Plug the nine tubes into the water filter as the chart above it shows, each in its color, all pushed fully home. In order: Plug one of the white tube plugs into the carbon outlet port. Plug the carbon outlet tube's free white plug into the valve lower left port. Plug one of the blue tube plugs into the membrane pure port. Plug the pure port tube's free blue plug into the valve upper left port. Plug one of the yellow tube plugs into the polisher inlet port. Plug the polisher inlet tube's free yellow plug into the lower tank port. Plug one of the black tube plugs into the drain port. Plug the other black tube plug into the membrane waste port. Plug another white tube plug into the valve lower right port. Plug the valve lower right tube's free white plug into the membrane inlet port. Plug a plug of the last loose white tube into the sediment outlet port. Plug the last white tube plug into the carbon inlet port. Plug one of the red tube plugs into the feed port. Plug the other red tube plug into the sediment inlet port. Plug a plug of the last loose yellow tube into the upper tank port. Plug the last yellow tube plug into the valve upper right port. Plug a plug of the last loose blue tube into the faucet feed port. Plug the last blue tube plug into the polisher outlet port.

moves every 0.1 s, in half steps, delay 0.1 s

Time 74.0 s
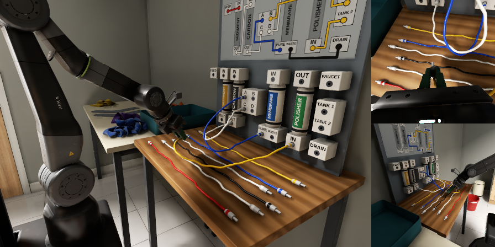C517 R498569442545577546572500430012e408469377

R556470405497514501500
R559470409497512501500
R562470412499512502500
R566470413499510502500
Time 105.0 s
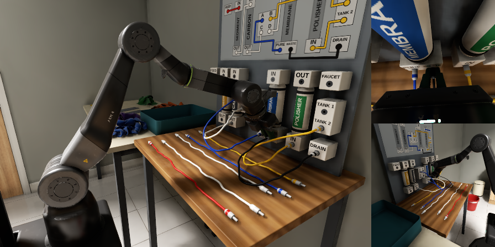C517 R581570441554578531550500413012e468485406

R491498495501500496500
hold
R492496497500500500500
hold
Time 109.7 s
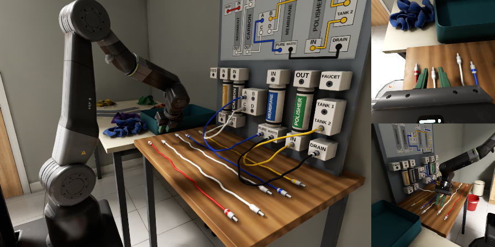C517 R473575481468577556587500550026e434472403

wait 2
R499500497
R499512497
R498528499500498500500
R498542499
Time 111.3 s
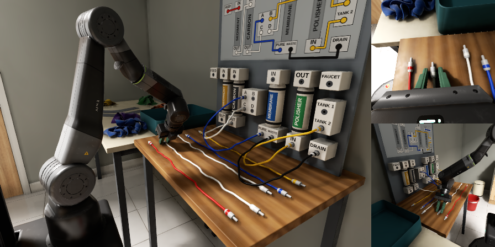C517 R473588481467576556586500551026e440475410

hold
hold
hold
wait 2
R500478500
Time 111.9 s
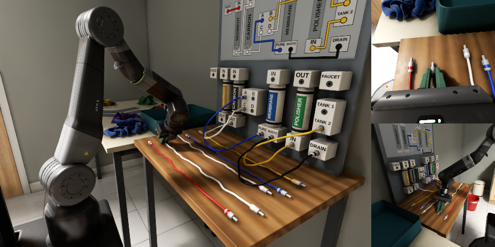C517 R473588480467577555586500551012e440475410

R501452498
R506424496500504500500
R514404497500512500500
R524398492500520500500
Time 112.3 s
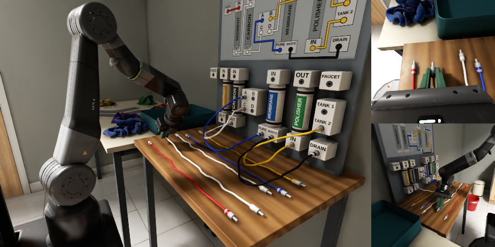C517 R474579480468577556587500550012e435473404

R534400489500528500500
R543404488502534501500
R547406487502536501500
R550408486502536501500
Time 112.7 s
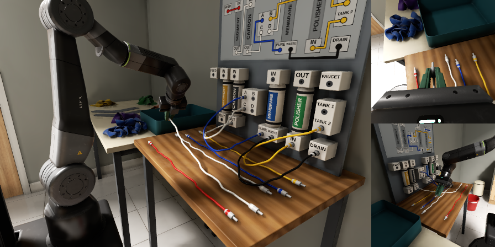C517 R481557478480576561595500531012e425469393

R550410486501538498500
R554412486501538498500
R559414485502538501500
R568420484502538501500
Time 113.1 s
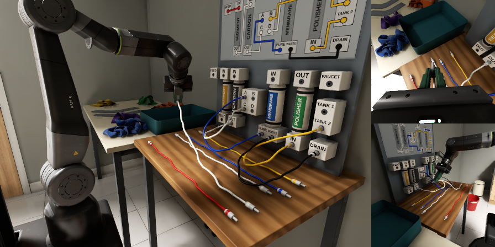C517 R493537475498576565600499503012e419469386

R578426486501536498500
R589438484500536500500
R595452484500534500500
R602468484501528498500
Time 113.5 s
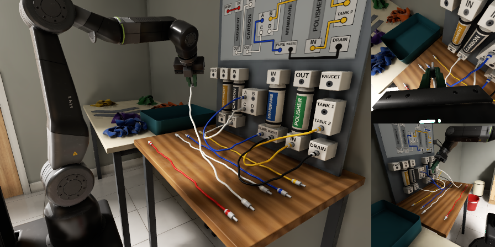C517 R510520472516576563597500475012e420469388

R607480486501524498500
R609496487500522500500
R607510486500520500500
R601524480501524498500
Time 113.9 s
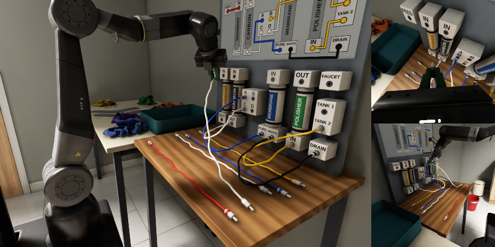C517 R534516469528576559590500457012e433471395

R590536475501530498500
R562550471500534500500
R531564467497538501500
R500574466497538501500
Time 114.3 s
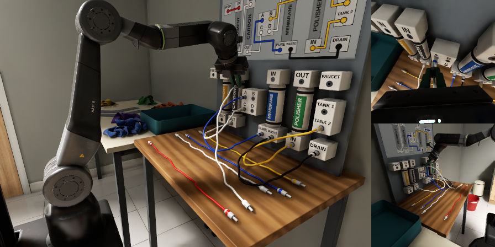C517 R553524464540576552579501438012e443474400

R480580467498538499500
R482582472497536501500
R497576484497532501500
R525552507499520502500
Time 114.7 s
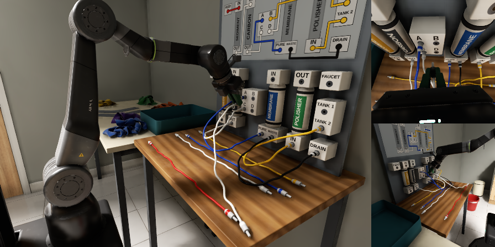C517 R552541457552577537558500419012e440473400

R544522525500508500500
R546506525
R532500518
R514496507
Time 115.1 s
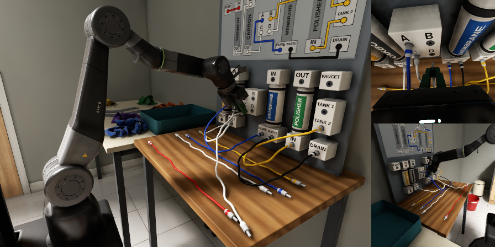C517 R560549461555577531550500413012e448476406

hold
R498498499
hold
R500500500
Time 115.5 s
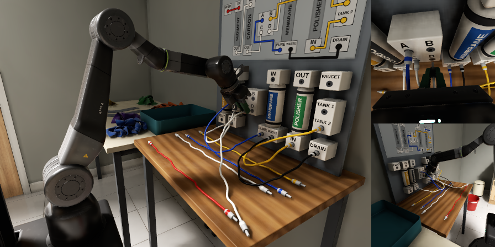C517 R562549462555577532550500413012e449477407

R506498502
R511498506
R514498507
R516498508
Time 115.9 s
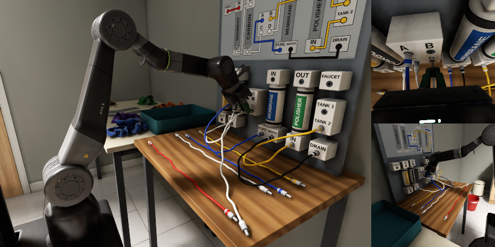C517 R564549463555577532550500413012e451478408

R519500511
R523502513501500496500
R527504514
R536504519504500495500
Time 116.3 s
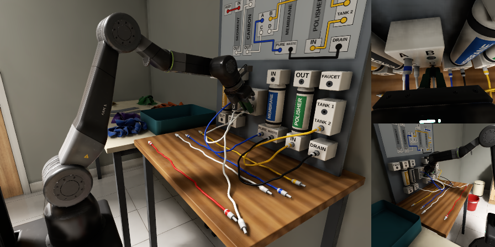C517 R566549464555578531550500414012e453479410

R536506519
hold
R519502511
R507500505502500494500
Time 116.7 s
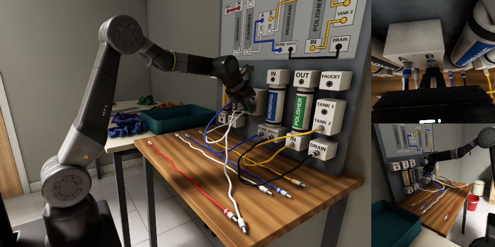C517 R567549465554578531550500413012e455480411

R498500499501500496500
R493498495
R493498495
hold
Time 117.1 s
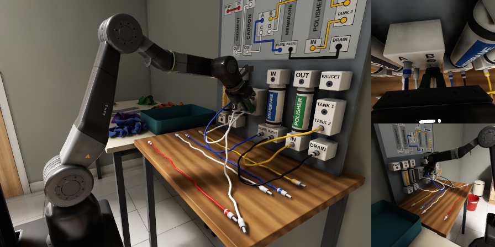C517 R568549465555577532550500413012e454479410

R493498495499500502500
hold
hold
R496498499500500500500
hold
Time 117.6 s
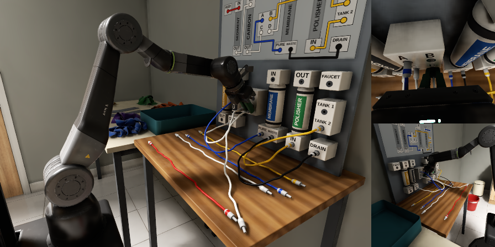C517 R567549465556577532550500413012e453479409

hold
hold
R498498499500500500500
hold
hold
hold
R498498499500500500514
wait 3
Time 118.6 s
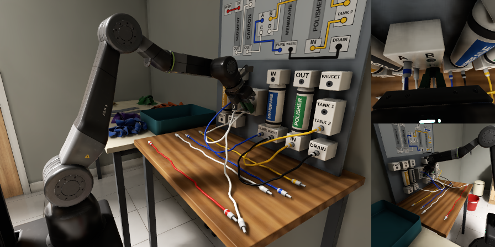C517 R567549465556577532550500413012e453479410

hold
R488490491
R471478481499502502500
R467470469499512502500
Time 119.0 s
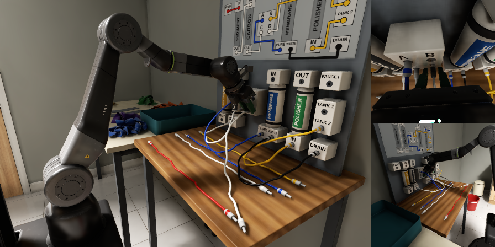C517 R567548465556577532550500413026e453479409

R475470463499526502500
R487478461499534502500
R496484464499536502500
R502490467499538502500
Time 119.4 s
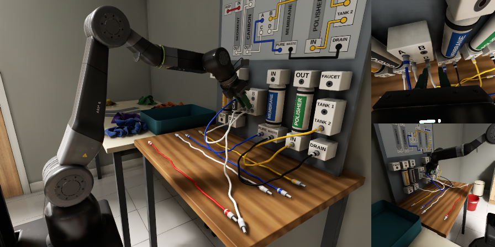C517 R562542457559578522535500406026e446476405

R503490467500538500500
R502492465500538500500
R499496461500536500500
R494498457500536500500
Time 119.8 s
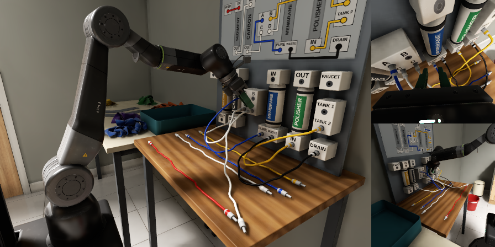C517 R562540450562578504506500400026e446476406

R492502452500538500500
R490504447500538500500
R486508439498536499500
R482512434498536499500
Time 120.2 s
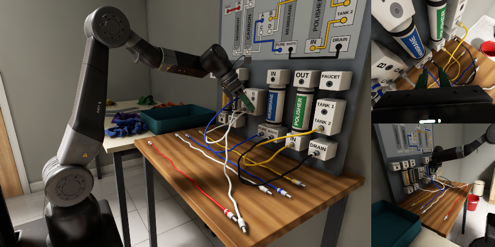C517 R561541440561578487478501402026e446476406

R479516430498538499500
R476520425498538499500
R474524420498536499500
R470528414498536499500
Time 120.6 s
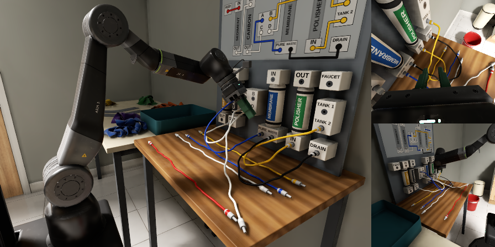C517 R557545424555578469451500413026e446475404

R467530411499536497500
R467532409499538497500
R465532409498538499500
R465534409500536500500
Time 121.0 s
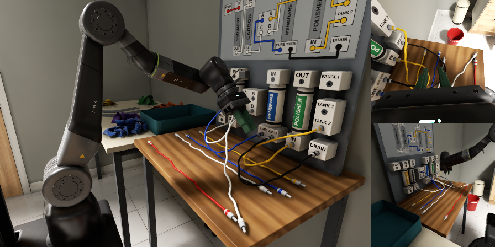C517 R551552405545577454429500430026e445474400

R465536409500536500500
R465536409498538499500
R465536409498538499500
R465538409500536500500
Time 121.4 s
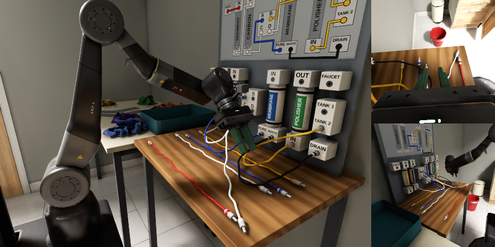C517 R543560384531576443412500453026e447474397

R466538407500536500500
R466538407500536500500
R467540411500536500500
R470534425500532500500
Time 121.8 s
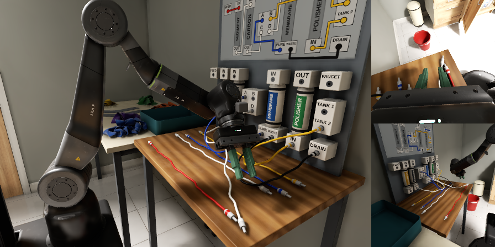C517 R536569363514577437402500479026e451475392

R478524443500524500500
R486512467500514500500
R493504489
hold
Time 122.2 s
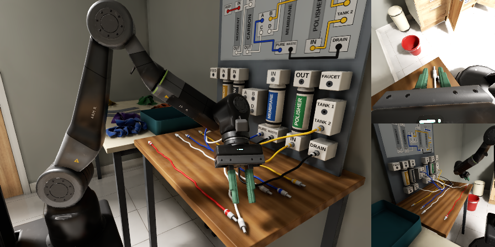C517 R532575350502577436400500497026e456477389

hold
hold
R498502499
R498514493500502500500
R498526489
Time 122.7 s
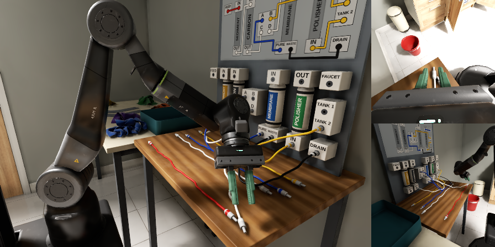C517 R532575350502577436400500498026e457477389

R498540487500504500500
R497546486
R497542490500502500500
R499530497
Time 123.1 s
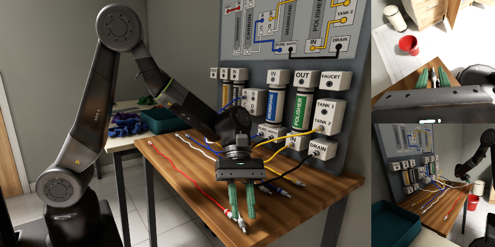C517 R532583347500577436400500500026e462480388

R508516501
R519506501
R523500502
R521498506
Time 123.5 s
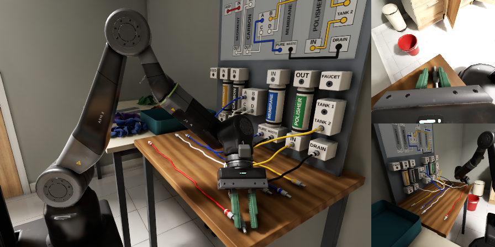C517 R534588347499577436400500501026e467482388

R510498512
R500500517
R496500516
R497500508
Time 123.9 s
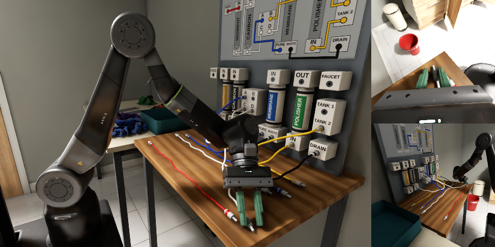C517 R537588349499577436400500501026e469483390

hold
R497500501500500500474
hold
hold
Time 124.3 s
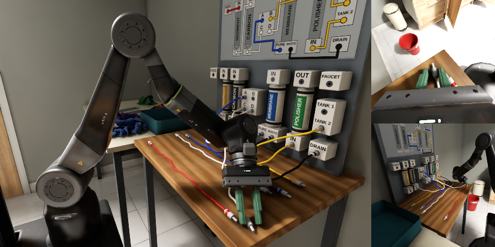C517 R537588350499577436400500501026e469483390

hold
hold
hold
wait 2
R498480499
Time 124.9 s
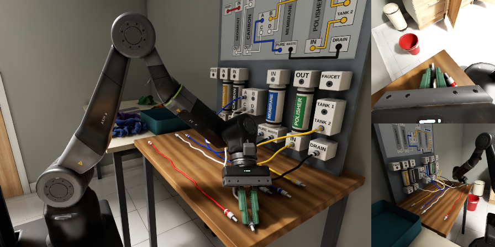C517 R537588350499577436400500501012e469483390

R497456501500498500500
R495426502501492498500
R494410504500482500500
R492412505502472501500
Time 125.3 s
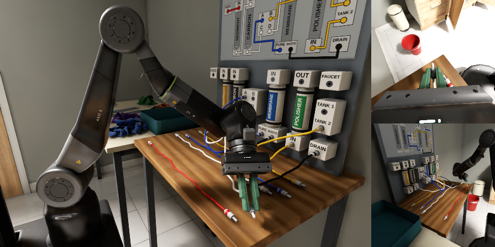C517 R536577350503577436400500496012e462480390

R493426508504466501500
R490440509504464501500
R490450509504464501500
R492454510504466501500
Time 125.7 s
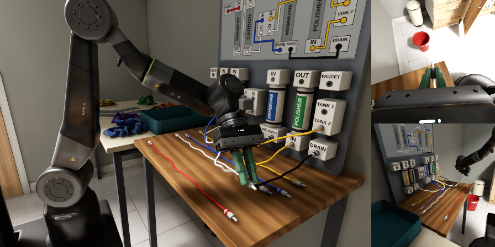C517 R534562352518579441405499470012e446473387

R495456513504466501500
R502456518502464501500
R509456522502464501500
R518456528502464501500
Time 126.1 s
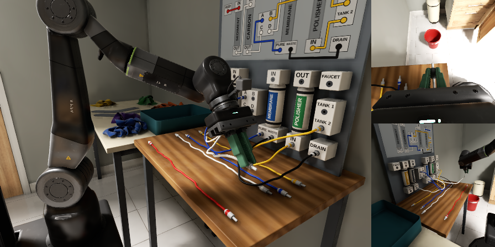C517 R534552356532580449416499445012e433470385

R528458534503464499500
R542458543501464498500
R552460551501464498500
R564464558501466498500
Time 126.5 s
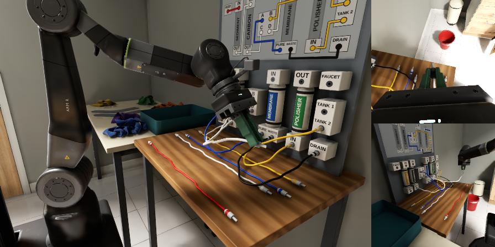C517 R542543364545580461435500424012e428469385

R573466563499468497500
R578468565499470496500
R580470567499470496500
R574470572498470495500
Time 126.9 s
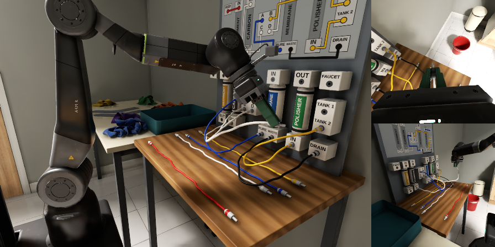C517 R558535378555579473455501411012e435470387

R565470577498468495500
R552468579499466496500
R538468578501464498500
R521468576501464498500
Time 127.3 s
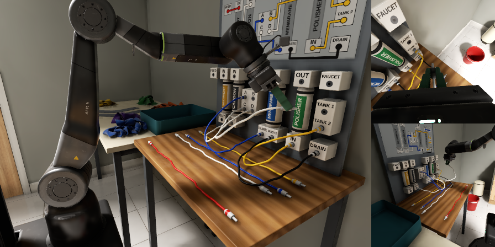C517 R572529395562577486478500402012e445473391

R507468573501464498500
R491470571501464498500
R479472569500464500500
R469472567500464500500
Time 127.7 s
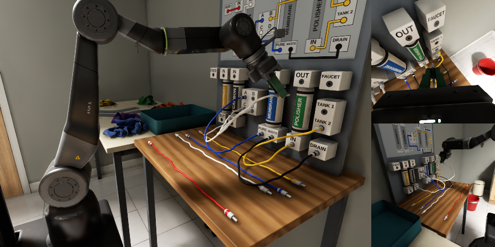C517 R573522411564577504506500400012e445473393

R461472565500464500500
R459472566500462500500
R464474568501464503500
R480478572501466503500
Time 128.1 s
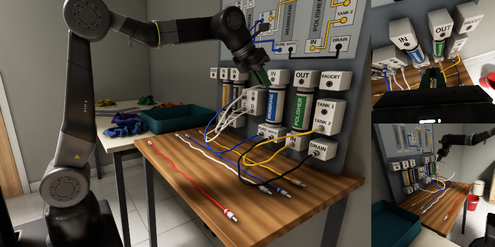C517 R565517426560577521534500406012e440472393

R499484572500470500500
R524494558500482500500
R543502539
R544504525
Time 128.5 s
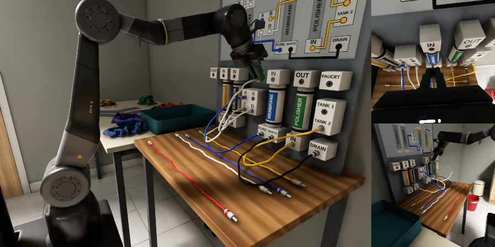C517 R567514440555577531550500413012e444473397

R530500517
R514496507
R502498501
hold
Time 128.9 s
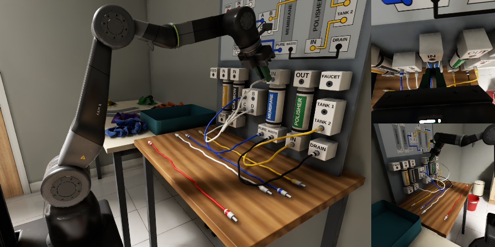C517 R573515444555577532550500413012e452476400

hold
hold
hold
R507498505
R516498510
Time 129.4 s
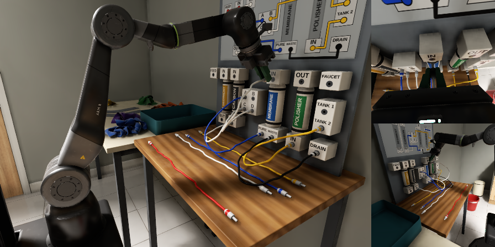C517 R573515444555577532550500413012e452476400

R519500511
R516498510
R509498505
hold
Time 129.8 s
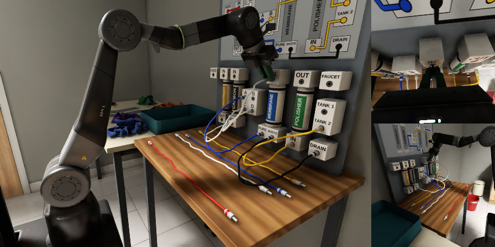C517 R577515446554578531550500413012e456478403

hold
hold
R509500505501500496500
R516504510504500495500
R526506516505500493500
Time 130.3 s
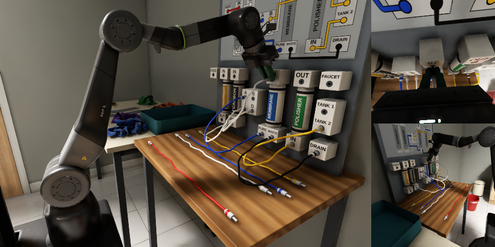C517 R577515446555578531550500413012e457479403

R535506521505500491500
R537508522
hold
R519504511501500496500
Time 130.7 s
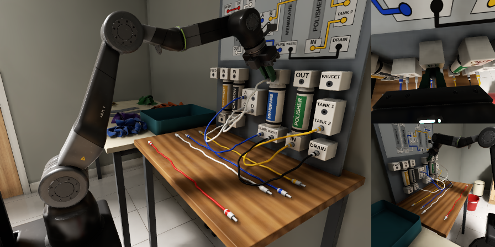C517 R578515447556576532550500413012e458480404

R505500504500500500500
R496500499
R491498495499500502500
R491498495
